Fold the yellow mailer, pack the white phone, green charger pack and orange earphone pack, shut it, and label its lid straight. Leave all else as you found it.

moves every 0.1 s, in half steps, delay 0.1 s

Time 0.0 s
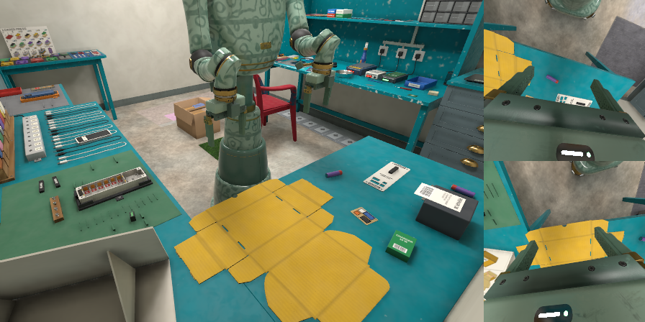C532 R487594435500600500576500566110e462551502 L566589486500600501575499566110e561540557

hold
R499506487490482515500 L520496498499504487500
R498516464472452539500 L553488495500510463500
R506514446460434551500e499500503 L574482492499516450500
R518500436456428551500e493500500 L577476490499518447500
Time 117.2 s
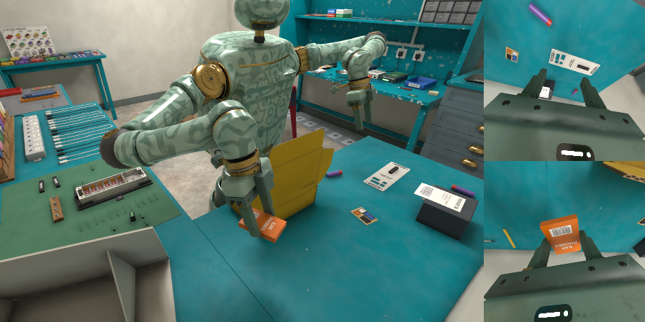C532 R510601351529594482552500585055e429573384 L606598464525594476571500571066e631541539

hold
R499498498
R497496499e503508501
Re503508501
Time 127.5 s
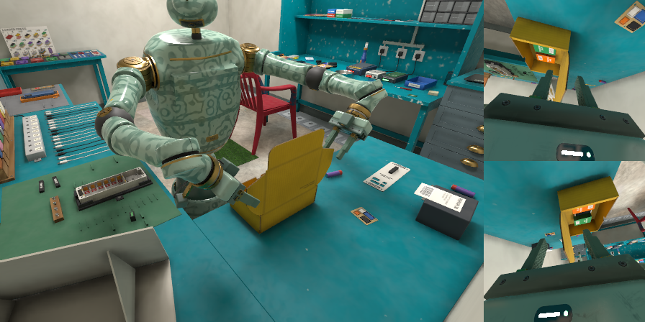C532 R503605380555573540441500581070e418570406 L564607425445573460559500419044e572571515

hold
R498498501
hold
hold
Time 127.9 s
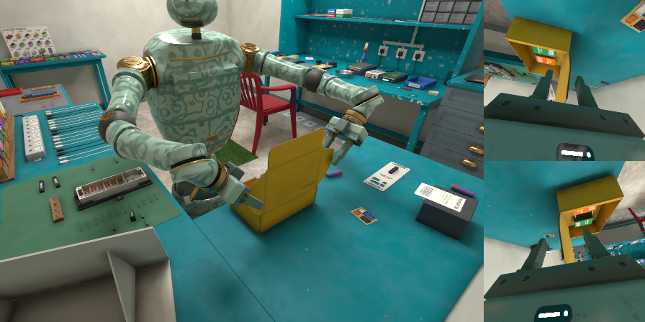C532 R504607381555573540441500581070e418571406 L562608424445573460558500419044e571571515

hold
R498498501500502500460 L500498500500500500460
R498498501500502500460 L500498500500500500460
R500498500500500500460 L498498501500500500461
R501498502500500500463
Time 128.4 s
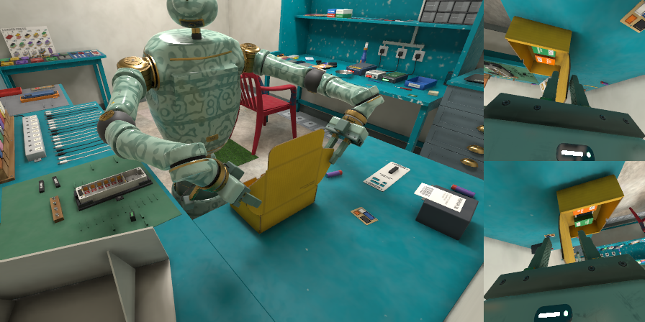C532 R504607381555573540442500581028e418571406 L562608423445573460558500419002e571571514

hold
L499500503
hold
hold
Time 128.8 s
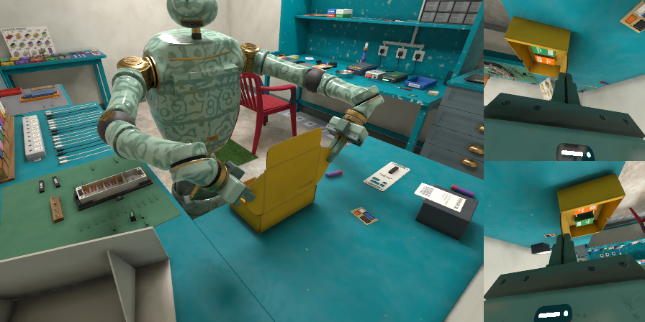C532 R505607381556573539442500581002e418571406 L562608423445573460559500419002e571571514

R498500504501512502500 L498500504500488500500
R494500510501534502500 L492500509500466500500e529502557
R491500517501548502500 L485500513499452498500
R490500519501552502500 L483500514500448500500
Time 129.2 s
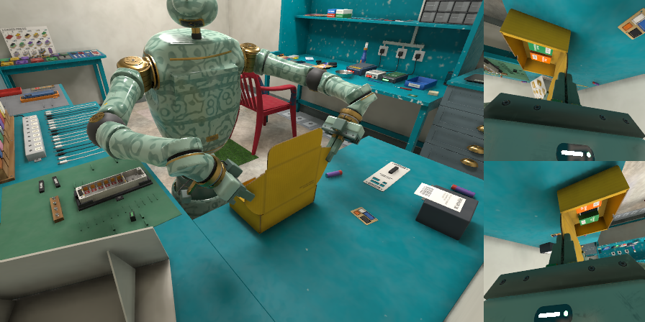C532 R504607383563573526461501592002e406573406 L561608425455573449575500434002e576571525

R493502520502552503500 L484500512500448500500
R495502519502552503500 L483500510500448500500
R498502520502552503500 L482500508500448500500
R499504519502552503500 L481502507500448500500
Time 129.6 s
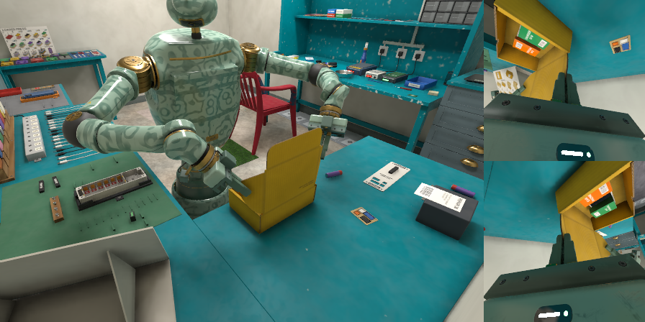C532 R503607387569572499501501600002e394571407 L557608427480573434595499470002e580569534

R499504519502552503500 L480502505500450500500
R502504520502552503500 L480502502501450502500
R504506519502552503500 L479504500500450500500
R506508518501550502500 L481504499500450500500
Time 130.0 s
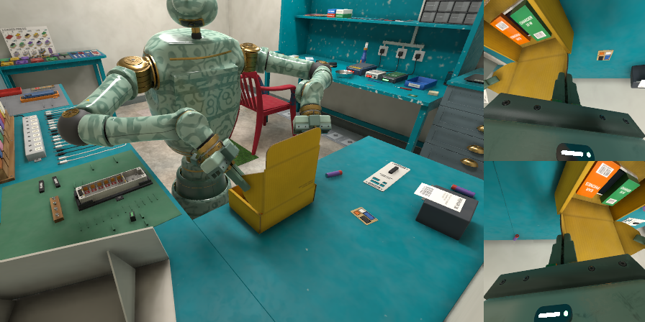C532 R503607392564571471541501591002e395570406 L553608428508572431600499510002e579568532

R506508518500550500500 L480506498497450499500
R507510517499550498500 L480508498495450499500
R506512518495548496500 L480510498492454498500
R504516519491542492500 L482512501485460495500
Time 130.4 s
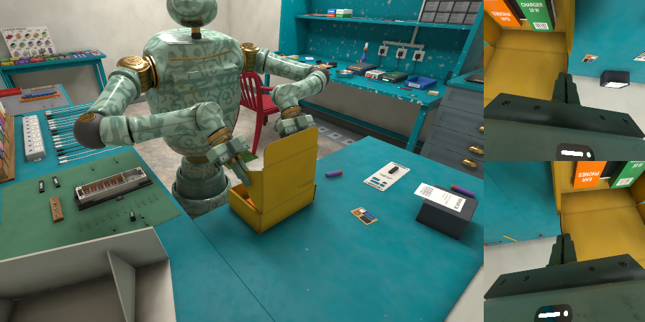C532 R505607396552566446572500569002e406574406 L548609428535567434589499546002e574572520

R500520516484530488500 L484516505481470490500
R496524516479520484500e519538512 L486520508476480486500e478540483
R492528514474512483500e505540513 L488524511472488484500e484542496
R489530513472506484500e497544515 L489526513471494482500e487544505
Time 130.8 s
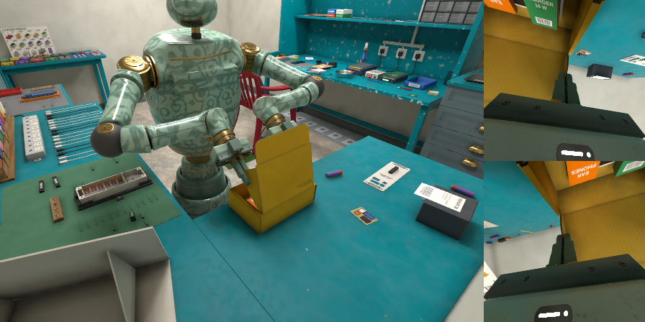C532 R504610400551547428582498557002e410583409 L544612430553547429580501561002e569581517

R488530511470502485500e494542517 L492526514473498481500e487542510
R489532509469502483500e494540517 L494528513472500479500e485542511
R488532507468502484500e498540520 L494528513471500478500e483540507
R490532506468502484500e500538521 L495528512471500478500e482538506
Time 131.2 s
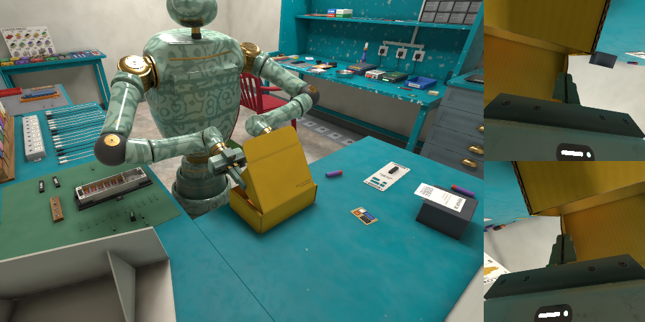C532 R502616404557519420582496558002e408592412 L542618433559519422580501560002e566590518

R492526502475502489500e505528516 L496522509478500483500e486526504
R496514500487502498500 Le492512502
L499502503498500501500
L501500502501500502500
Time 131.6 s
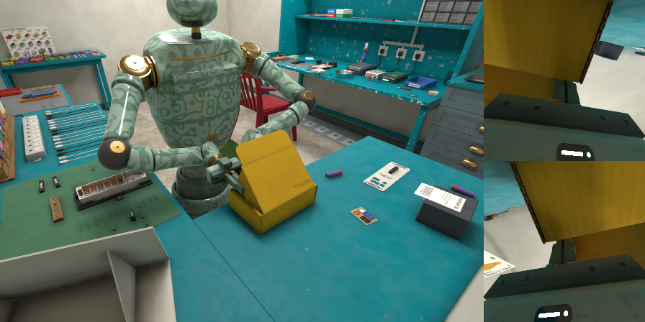C532 R501619405559506420581497559002e408594414 L542620434560506420580501560002e564594519

hold
R498504497499504503540
R498504497499504503540
R500504496500504504540
R501500497499502503515
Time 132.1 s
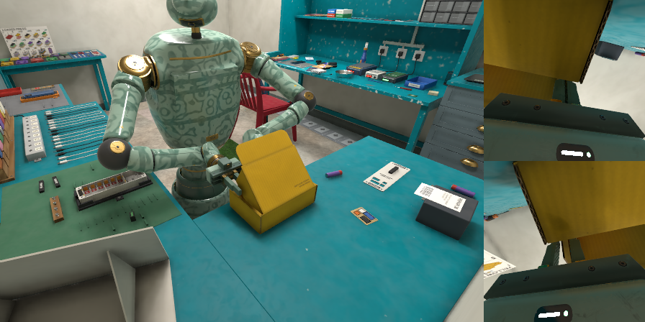C532 R501619404558507419581498558042e408595414 L542620434559506420580500560002e564594519

hold
hold
R491498512
R477498532501500502500
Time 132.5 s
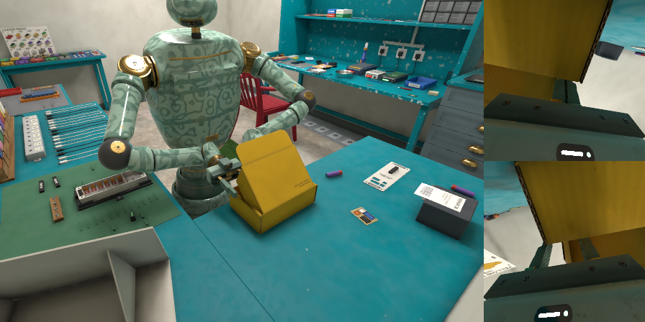C532 R501619404558507419582498558050e407595415 L542620434559506420580500560002e564594519

R464496542503496505500
R460496539508492509500e464490493
R460494519516484516500
R463490492528474525500
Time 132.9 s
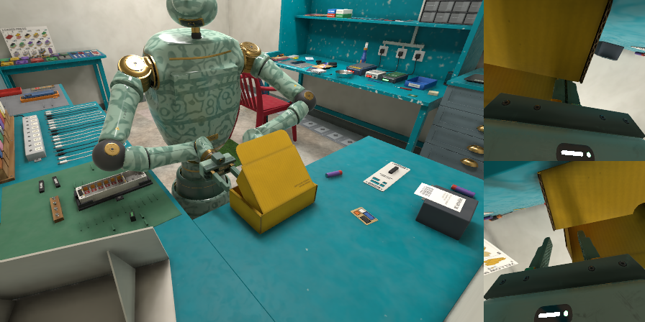C532 R493619412561514422579500562050e399592413 L542620434559506420580500560002e564594519

R464486477536466530500
R465482476538464534500
R474470478536464535500e425374497
R486450480533462537500
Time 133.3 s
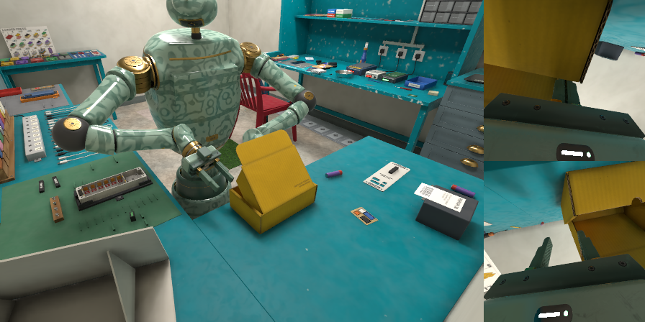C532 R485616408570547447561500580050e380566409 L542620434559506420580500560002e564594519

R496438486527462538500
R506432490522464534500e502396503
R508432491519466533500
R510430490516462532500
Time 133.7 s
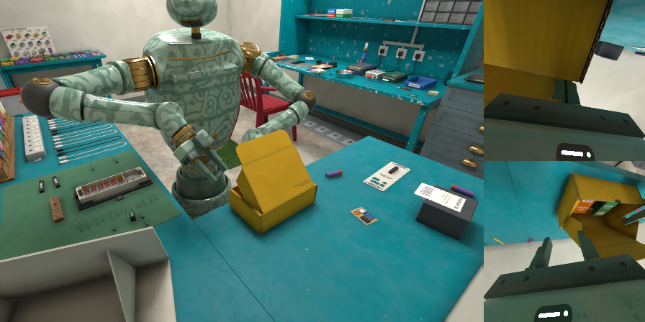C532 R484603404564573476537498593050e379544410 L542620434559506420580500560002e564593519

R514432492515458533500
R526436501513452530500
R544446516510444522500
R558460524507438517500
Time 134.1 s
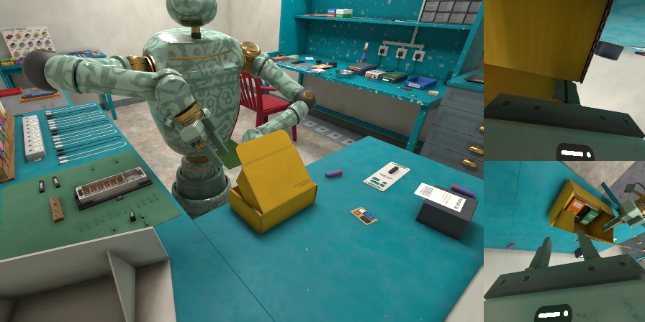C532 R488590403548588502505495600050e392534409 L542620434559506420580500560002e564593519

R565468529505436513500
R573484534497440515500
R580506539486448524500
R581524541478458529500e648480532
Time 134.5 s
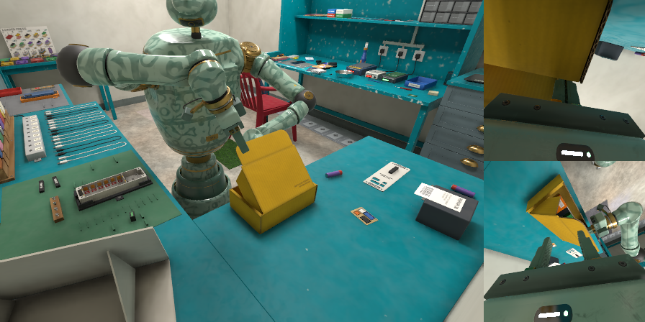C532 R503585409529593521461492592050e419532409 L542620434560506420580500560002e564593519

R577534541472466528500e634482545
R551536540472478519500
R510534538474490503500
R485536530475498489500
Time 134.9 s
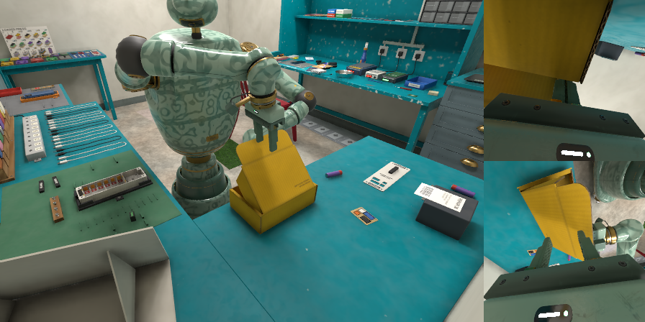C532 R516592419509599507442500581050e438529416 L542620434559506420580500559002e564594519

R482540517470502480500
R491542508474502483500
R499542498484500488500
R504540491
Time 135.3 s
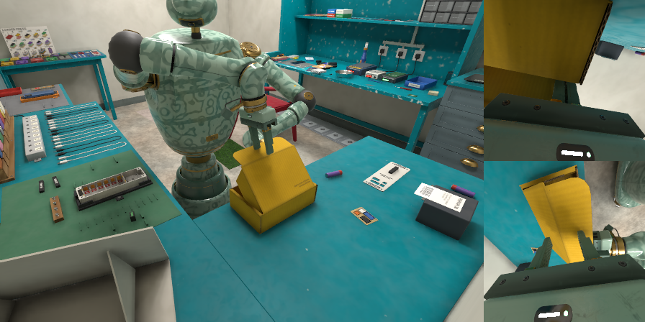C532 R514600422521597488443522579050e433528414 L542621434560505420580500560002e564594519

R507536484
R508530482504502502500
R509524483511502507500
R506516487511500507500
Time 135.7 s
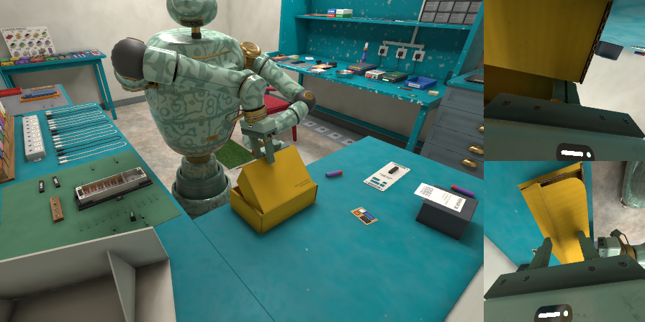C532 R516606420520597490443520579050e436533413 L542621434560506420580500560002e564594519

R504510491
L498500501
hold
hold
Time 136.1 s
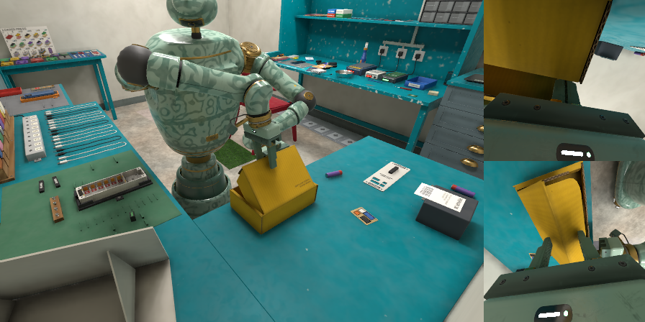C532 R516607419517598494441515580051e437534413 L542621434560506420580500560002e564594519

R500506493486504492480
R505506488474504487500
R506506487470502485500
R504504491472502484497
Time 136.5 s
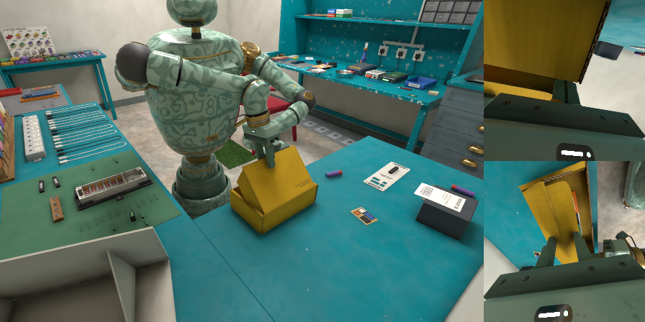C532 R517608418523596482444528578031e436532414 L542621434560506420580500560002e564594519

R502504492482502489500
hold
hold
L498500501499502503522
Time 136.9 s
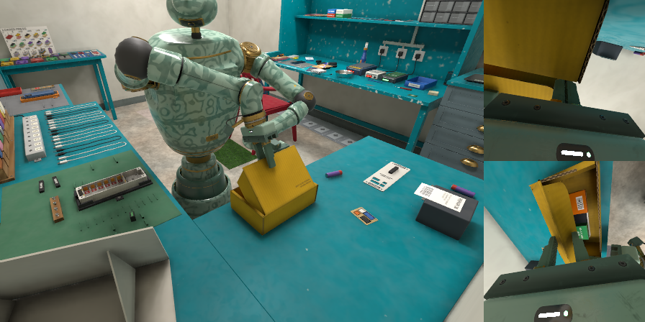C532 R518608417529592472446539574029e436530414 L542621434560506420580500560002e564594519

hold
hold
hold
L498498504
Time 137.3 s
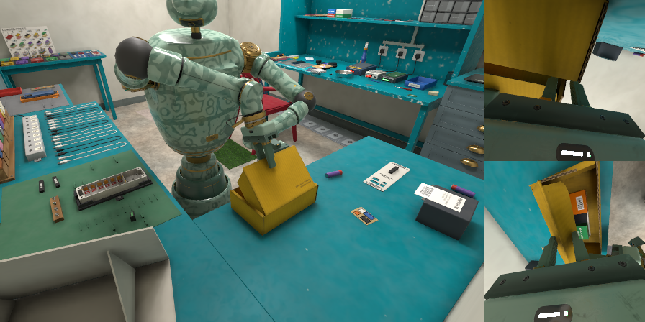C532 R518608417529592472446539574029e436530414 L542621434560507420580501560024e564594519

L487498521
L475498540502502499500
R499502498 L474498550504510500500e515502526
R499502498499502498500e501494502 L482496549505518501500e532474532
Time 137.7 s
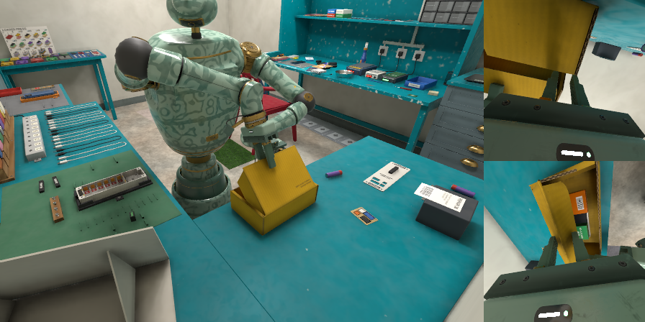C532 R518608417529592472446540574029e436531414 L538620440558508419581500558024e565596523

R497508502493502495500 L509490539508534502500e562420543
R494516506485502490500 L530488531514550504500e580372562
R491522508480502486500 L540486530520556507500e573360594
R489526509477502484500 L540482530528550509500e549370608
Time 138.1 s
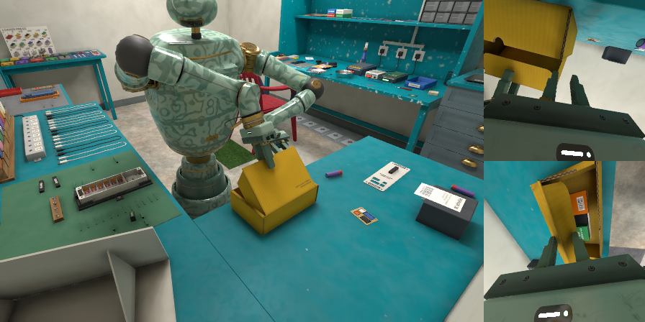C532 R517610418534587465449548571030e437529415 L541619449532517407595499532024e580573538

R487530510474502483500 L537476527543530510500e525390592
R489532509474500483500 L532468523555508512500e509398555
R491530508476500482500 L521464520560496512500e499388514
R492528507477502484500 L514462524560490512500e487376489
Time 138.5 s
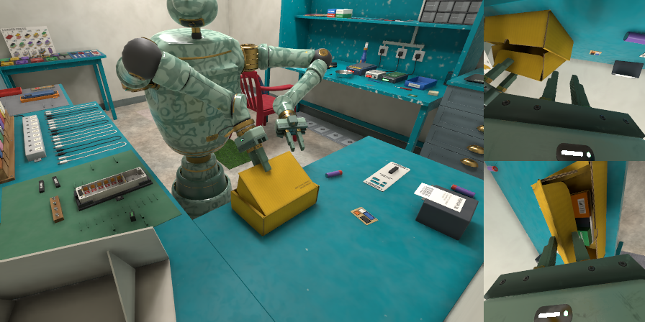C532 R515616420545574450456567560030e441534416 L548613455513549414599500516024e583549550

R493526504480502486500e516548495 L508462534556480514500e479396487
R493520504484500488500e502558487 L501462546552472514500e481430488
R495514503492500493500e498540489 L490468554546466515500e486454487
Re498512497 L482468557540460516500e481446483
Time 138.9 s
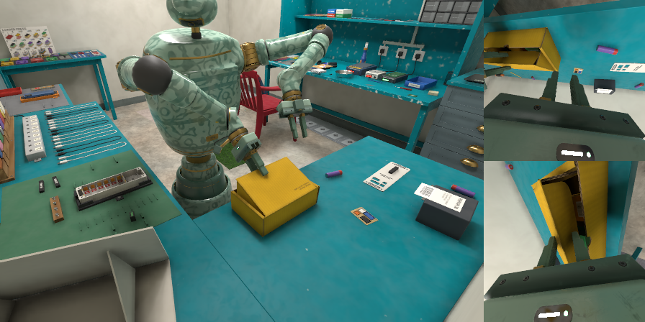C532 R514621422552561440464579550030e444543414 L549605463518580443595502532024e579533549

L480468560537458516500
L479468556533460513500
L486480536521474509500
hold
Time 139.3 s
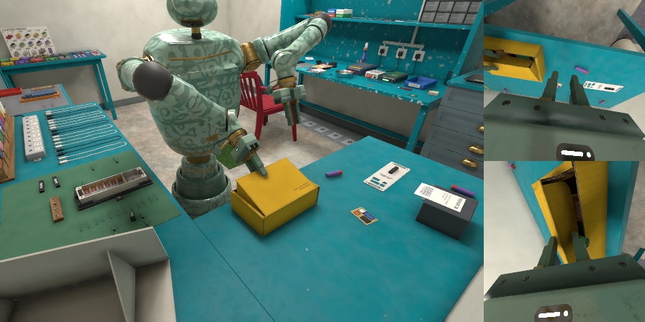C532 R514621422552561440464579549030e444543414 L545598475521593470582501558024e574521546

L501498502
L502498499502500499500
L500498500
R498502501503500501514
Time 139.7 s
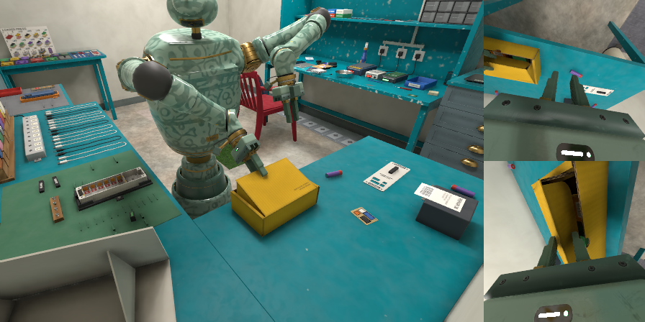C532 R514621422552561440464579549030e443543414 L545598476521594472581500559024e574521546

R496504505518498511500
R492506509534498519500
R491506512542498524500
R490506515543498526500
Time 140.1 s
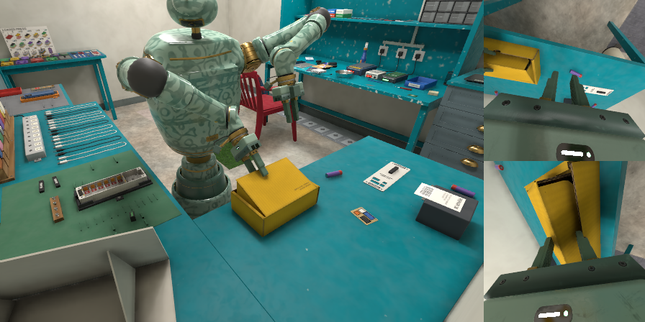C532 R513622422546575452456566561044e439539413 L545598476521594472581500559024e574521545

R492502514543498526500
R496498509543498526500
R498500508541500527500
R498502508539500528500
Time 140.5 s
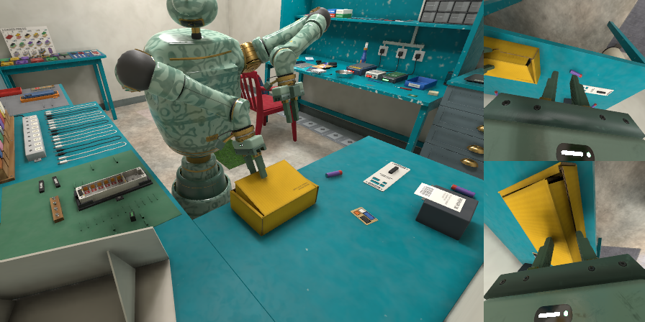C532 R512622424528594479445534577044e436537412 L545598476521594472581500559024e574521545

R495506507541498527500
R497510506540498525500
R498516504534498522500
R498520504524500518500
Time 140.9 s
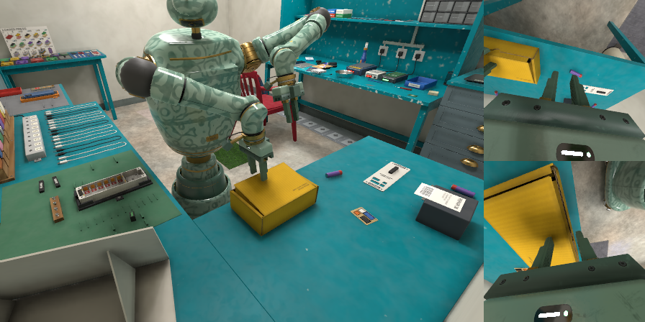C532 R511623425508599507442499581044e439544412 L545598476521594472581500559024e574521545

R498514504513500511500
R497502502
R497476502
R495452503500502500500e492464502
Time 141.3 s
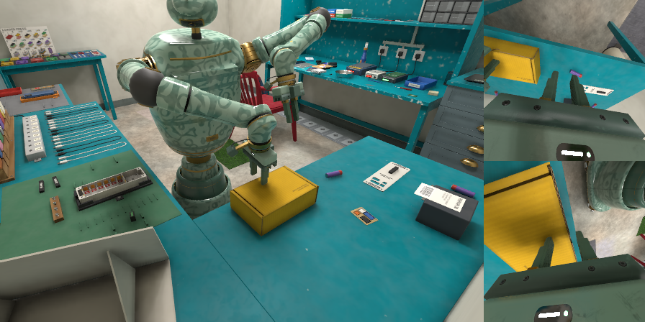C532 R511625426502599516442488581044e441545413 L545598476521594472581500559024e574521545

R484440500499518498500
R468442497495534496500
R455456494494548494500
R448470493495556491500
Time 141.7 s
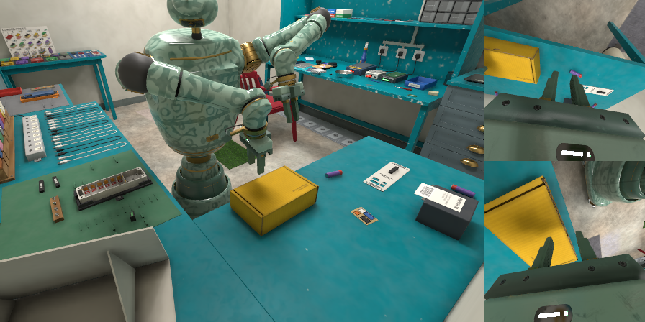C532 R506612425507599513458491590044e431534411 L545598476521594472581500559024e574521546

R444478495493560492500
R444478495493562492500
R443478494493562492500
R442478492495560491500e437470507
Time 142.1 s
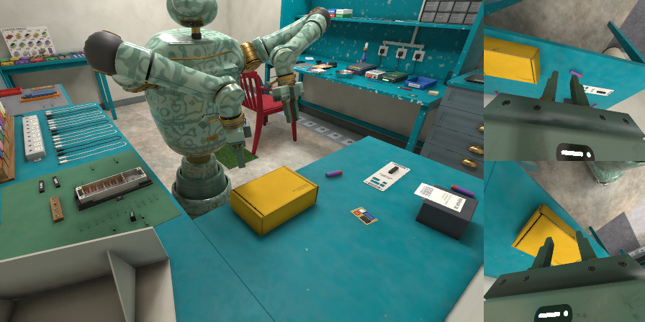C532 R494607424518598502503498600044e416523412 L545598476521594472581500559024e574521546

R442478492495560491500e434488501
R440480493493562492500e436496500
R440480493493562492500e443494505
R440478493493560492500e447494508
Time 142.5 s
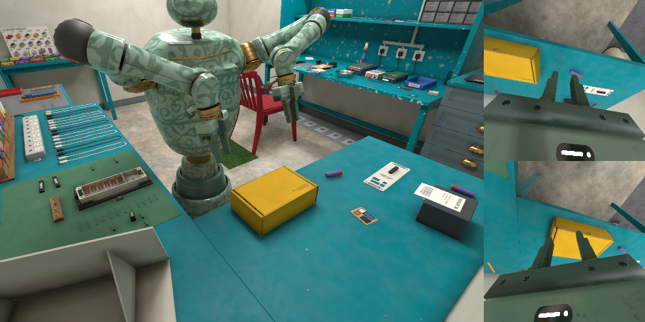C532 R481603422523596487547501588044e402521413 L545598476521594472581500559024e574521546

R439478491493560492500e449496508
R444480491494558494500e456504504
R465488495498536497500e473506502
Re494502501
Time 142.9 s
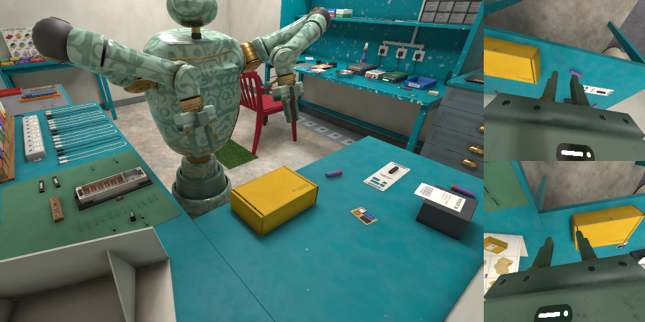C532 R469598420521594473580500561044e392521414 L545598476521594472581500559024e574521546

hold
hold
B500501499
B503505492
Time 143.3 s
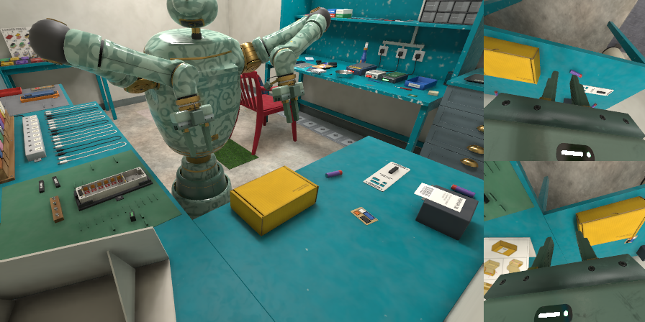C532 R468598420520594473581500559044e392521414 L545598476521594472581500559024e574521545

B506511483
B506512481
B504508488
B504510487
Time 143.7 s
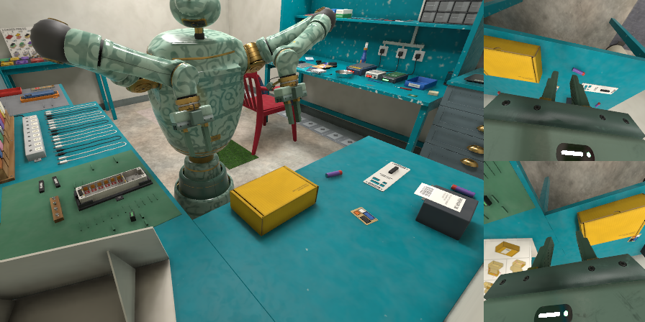C532 R468598419519594472583500555044e391521417 L547598472519594471583500555024e579521540

B507521473
B512532458
B515537453
B513533457
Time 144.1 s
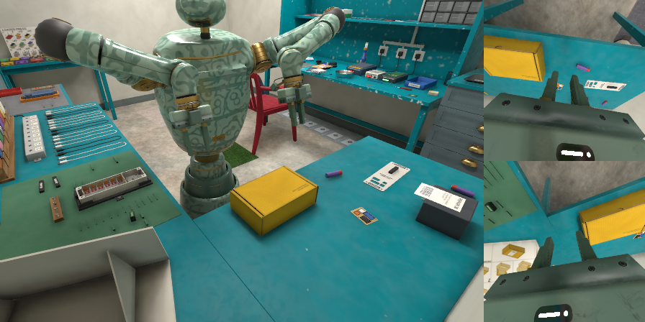C532 R468598420516594470588500547044e392521427 L551598465517594470588500547024e592521528

B508521471
hold
hold
hold
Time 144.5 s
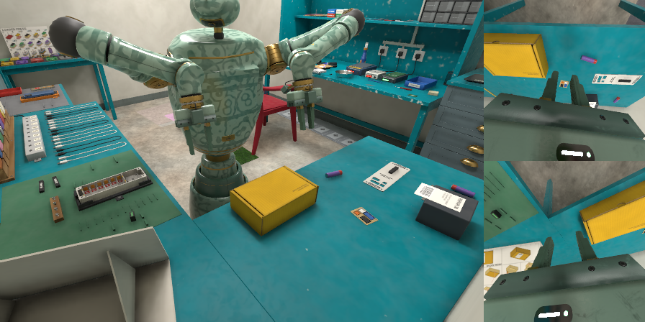C532 R468598421514594469591500541044e392521431 L554598460514594469591500541024e597521522

hold
hold
hold
hold
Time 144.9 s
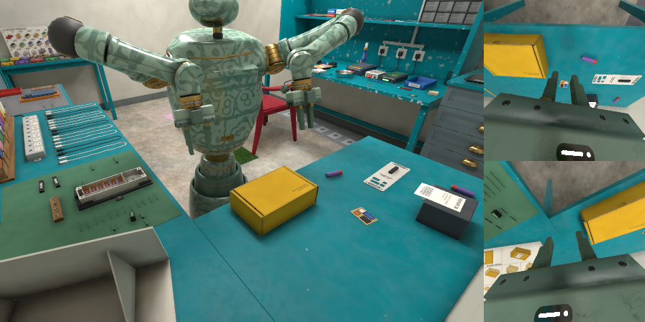C532 R468598421514594469591500541044e392521431 L554598460514594469591500541024e597521522

L537506483496512477511
L575514466492526454500e512528489
L590516460491530448500e521548492
L590516460490530446500e523556496
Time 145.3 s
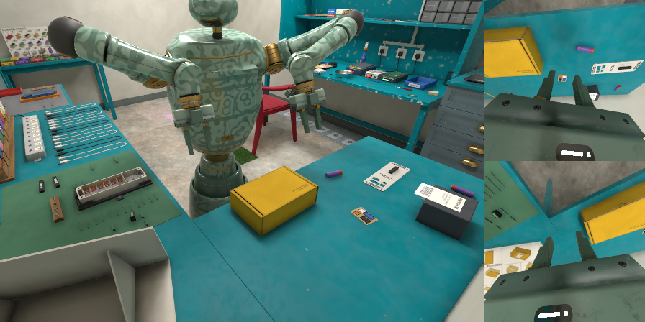C532 R467598421514594469591500541044e392521431 L564600455530588463594481530035e599526521

L585514460490530446500e527566503
Re500500500 L584512458490530446500e527574510
L584512458489530444500e525574520
L584510458489530444500e522576526
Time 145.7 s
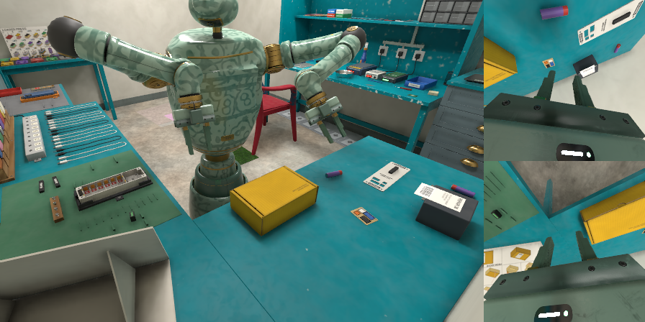C532 R467598421514594469591500541044e392521431 L583604446551568447584446511035e604541522

L583510459488530447500e520566535
L581510460488532447500e514560536
L580510458489532444500e510554533
L578508459489530444500e506544527
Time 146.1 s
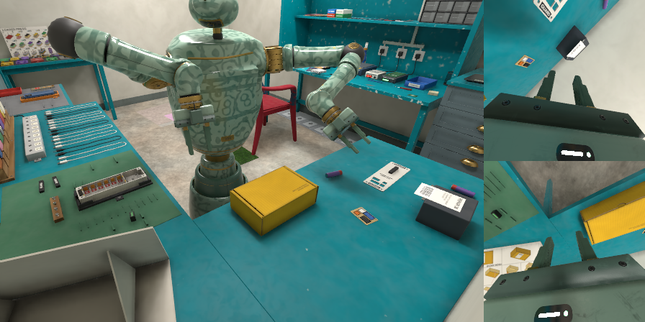C532 R468598421514594469591500541044e392521431 L601606437559541430557418500035e607554529

L577510462490530446500e503540521
L575510461490530446500e502536515
L575510461489532444500e498536501
L566512466492530449500e496534493
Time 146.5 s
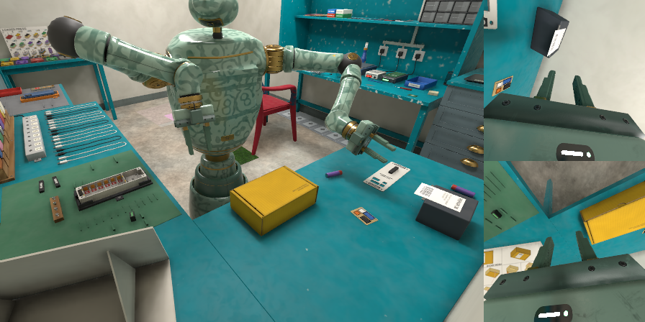C532 R467598421514594469591500541044e392521431 L618609427552511415519402498035e607562531

L540510481496518470500
L514504496498506489500
hold
L498498501
